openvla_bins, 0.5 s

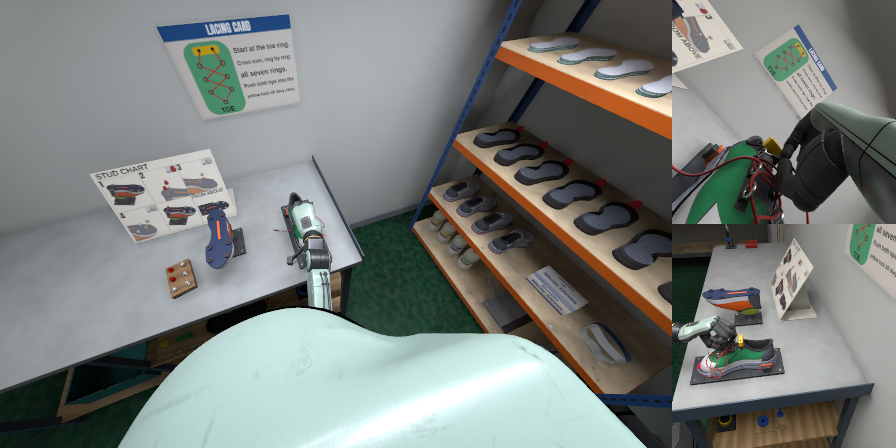R -123 -44 887, -1 -22 97, -35 -91 -21, 0, tips 22 47 128, 25 64 130, 8 52 84, -13 49 75. Base. Camera 822, 0 -59 -81

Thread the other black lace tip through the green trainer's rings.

121 132 131 128 124 132 0 128 128 128 128 128 128 128 128 128 128 128 128 128 128 128
